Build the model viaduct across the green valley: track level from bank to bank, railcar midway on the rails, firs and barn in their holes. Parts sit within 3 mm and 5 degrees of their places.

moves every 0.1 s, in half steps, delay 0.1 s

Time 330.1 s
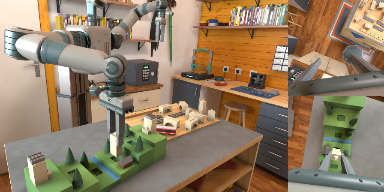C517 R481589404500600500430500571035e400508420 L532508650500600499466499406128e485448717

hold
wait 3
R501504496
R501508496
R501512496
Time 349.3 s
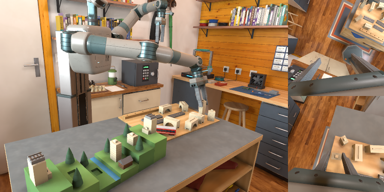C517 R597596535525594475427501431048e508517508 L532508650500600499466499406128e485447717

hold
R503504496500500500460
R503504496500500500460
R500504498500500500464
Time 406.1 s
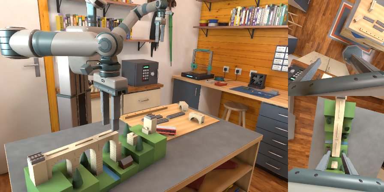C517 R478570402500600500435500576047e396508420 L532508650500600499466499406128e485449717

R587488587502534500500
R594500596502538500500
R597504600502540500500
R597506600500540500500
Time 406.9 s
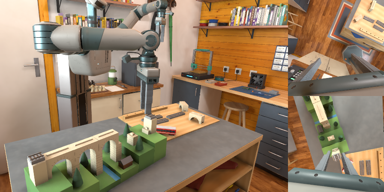C517 R508568434499600500473500596047e423503423 L532508650500600499466499406128e485449717

R599514600502540498500
R597516600500540500500
R597518600500540500500
R597518602500540500500
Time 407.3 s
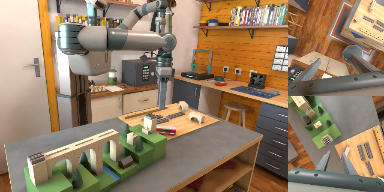C517 R525570452499600500496500600047e441502428 L532508650500600499466499406128e485449717

R597520600500540498500
R597522600500540498500e608494565
R597526600500540498500
R597526600500540500500
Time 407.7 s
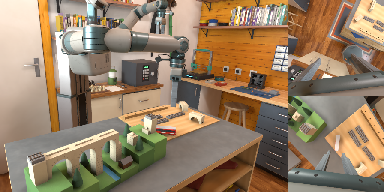C517 R541572469500600500520500598047e459503437 L532508650500600499466499406128e485449717

R597532600500540500500
R596534598500538500500
R596538598500538498500
R594542596500538498500
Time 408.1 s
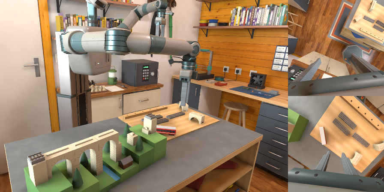C517 R555577484499600500540500592047e477504451 L532508651500600499466499406128e485449717

R592548595500538498500
R591556591500536498500
R585564586500534498500
R569570570500528498500
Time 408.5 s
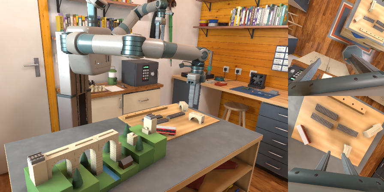C517 R573585502499600501561500579047e492509469 L532508650500600499466499406128e485449717

R554570552500522498500
R532562529498514498500
R518548513
R508530501
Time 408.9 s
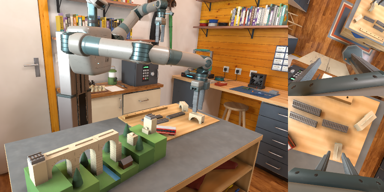C517 R581595511499600501570500572047e500517484 L532508651500600499466499406128e485448717

hold
hold
hold
hold
R502514502
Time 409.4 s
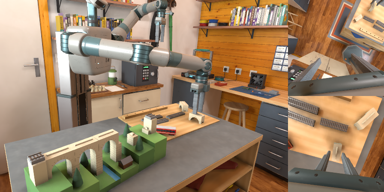C517 R581598512500600500571500571047e501519486 L532508650500600499466499406128e485448717

R501526504500500502500
R499538504
R502544500
R503540496
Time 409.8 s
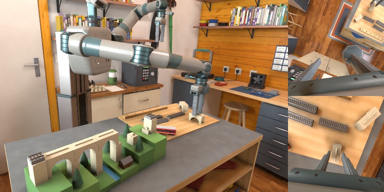C517 R581602513499600500570501571047e501521487 L532508650500600499466499406128e485448717

R501534496
hold
R500512498
hold
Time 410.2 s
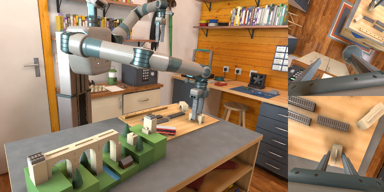C517 R581607512499600500571501571047e501524488 L532508650500600499466499406128e485448717

R502504498
hold
hold
R500502498500500500460
R500502498500500500460
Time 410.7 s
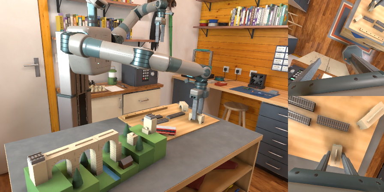C517 R581607512499600500571501571047e502524489 L532508650500600499466499406128e485448717

R501502496500500500462
hold
R501496496
R501482496
R495456491502496500500
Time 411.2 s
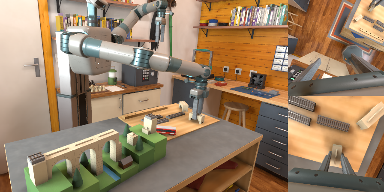C517 R581607512499600499571501571036e501524488 L532508650500600499466499406128e485448717

R488428482502492500500
R472410466502486500500
R456402450500478500500
R440406433500472502500
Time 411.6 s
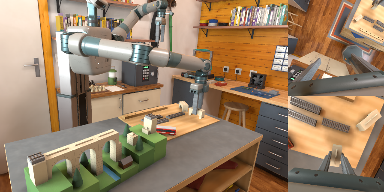C517 R580599511500600500569500573036e500517482 L532508650500600499466499406128e485448717

R430412422502466502500
R423424413502462502500
R418434408502460502500e428452405
R414444404502458502500e422456409
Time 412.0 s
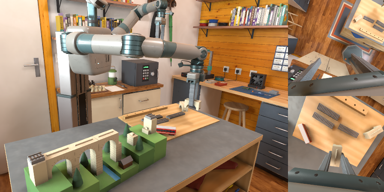C517 R570583500500600499556500583036e490508465 L532508650500600499466499406128e485449717

R413452401500458502500
R409460399500456502500
R409464399500456502500
R409470397502454502500
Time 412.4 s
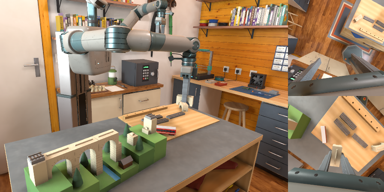C517 R554572483500600499531501595036e475502449 L532508650500600499466499406128e485449717

R409474397502454502500
R407480395502454502500
R407484395500454500500
R407488395500454500500
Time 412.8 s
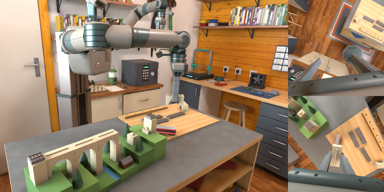C517 R538566466500600500505500600036e458500436 L532508650500600499466499406128e485449717

R407492395500454502500e399492454
R407496395500454502500
R407498395500454502500
R405502394500454500500
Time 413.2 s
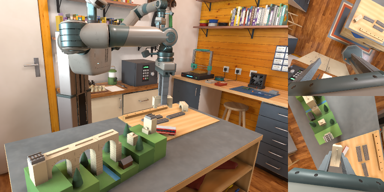C517 R522564448500600500478500598036e440500428 L532508650500600499466499406128e485449717

R405502394500454500500
R407504397500454502500
R411504399500456502500
R418514406500458502500
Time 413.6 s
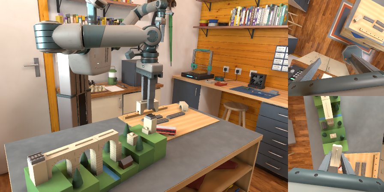C517 R506564431501600500453500588036e422503422 L532508650500600499466499406128e485449717

R427528413500464500500
R439550429500470500500
R457566448500478500500e456516496
R472568466500486502500e474510498
